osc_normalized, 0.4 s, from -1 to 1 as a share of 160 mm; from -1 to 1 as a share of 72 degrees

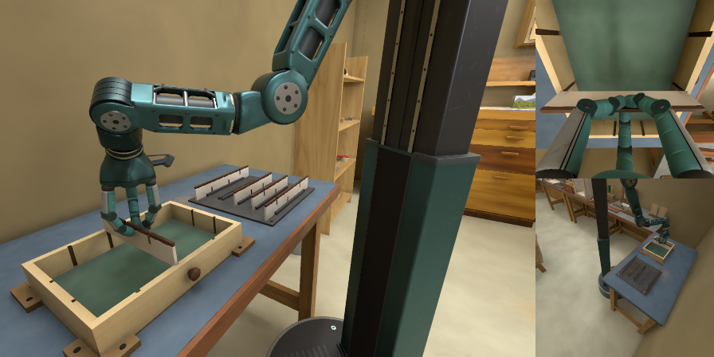R 515 2 924, 3 6 -100, -28 96 5, 1, tips 0 -6 150, 6 3 150, -12 7 152. Base. Camera 357 485 1174, -22 -92 -33, -97 23 -1

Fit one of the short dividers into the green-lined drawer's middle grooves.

[-0.003, 0.000, -0.032, 0.000, 0.000, 0.000, 0.66, 0.000, 0.000, 0.000, 0.000, 0.000, 0.000, 0.000, 0.000, 0.000, 0.000, 0.000, 0.000]
